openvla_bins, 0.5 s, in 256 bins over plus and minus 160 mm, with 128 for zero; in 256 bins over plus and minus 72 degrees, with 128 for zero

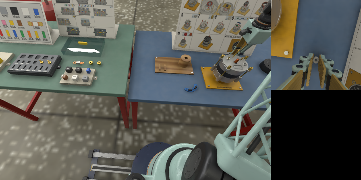R 674 -221 853, 0 53 85, 6 -85 53, 14. Base. Camera 1443, 0 -53 -85

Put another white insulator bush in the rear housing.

120 90 52 128 128 128 10 128 128 128
